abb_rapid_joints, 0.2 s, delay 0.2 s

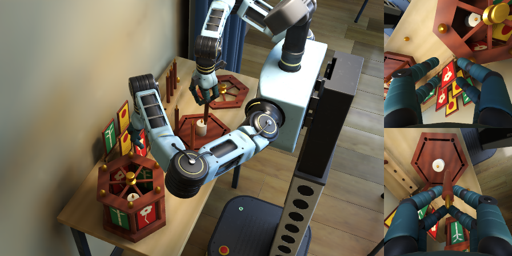R joints 110 12 -89 112 -71 87 126, 309 38 250, 1 0 -100, -90 44 -1, 10, tips 19 -13 130, 19 13 131, -19 6 128, -19 -6 128. L joints 117 70 -105 119 -77 95 92, 404 279 246, 0 0 -100, 72 69 0, 27, tips 18 22 131, 19 -22 131, -19 -22 131, -19 22 131. Torso joints 696. Base. Camera -65 1085 1285, 25 -64 -73, -92 -39 2
T_ROB_R: MoveAbsJ [109.5,12.4,-89.4,112.3,-71.1,87.4,126.0], vmax, fine, tool0;
T_ROB_R: g_MoveTo 10.1;
T_ROB_R: Set_thumb [18.6,-13.5,130.4];
T_ROB_R: Set_index [18.6,12.8,130.7];
T_ROB_R: Set_middle [-18.6,5.7,128.2];
T_ROB_R: Set_ring [-18.6,-6.0,128.1];
T_ROB_L: MoveAbsJ [117.3,70.1,-104.6,118.7,-76.7,95.3,91.8], vmax, fine, tool0;
T_ROB_L: g_MoveTo 27.5;
T_ROB_L: Set_thumb [18.5,22.1,130.8];
T_ROB_L: Set_index [18.6,-21.6,131.0];
T_ROB_L: Set_middle [-18.6,-21.6,130.8];
T_ROB_L: Set_ring [-18.6,21.6,131.0];
Set_torso [695.8];
Set_base [0.0,0.0,0.0];

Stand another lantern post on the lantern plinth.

T_ROB_R: MoveAbsJ [106.1,4.7,-95.4,118.3,-77.7,79.0,137.9], vmax, fine, tool0;
T_ROB_R: g_MoveTo 0.0;
T_ROB_R: Set_thumb [18.6,-2.9,126.5];
T_ROB_R: Set_index [18.6,-3.1,123.8];
T_ROB_R: Set_middle [-18.6,-2.9,124.2];
T_ROB_R: Set_ring [-18.6,2.6,124.2];
T_ROB_L: MoveAbsJ [117.3,70.0,-104.6,118.7,-76.8,95.3,91.9], vmax, fine, tool0;
T_ROB_L: g_MoveTo 27.9;
T_ROB_L: Set_thumb [18.5,22.3,130.7];
T_ROB_L: Set_index [18.6,-22.0,131.1];
T_ROB_L: Set_middle [-18.6,-21.9,130.9];
T_ROB_L: Set_ring [-18.6,22.0,131.1];
Set_base [-0.1,0.1,0.0];
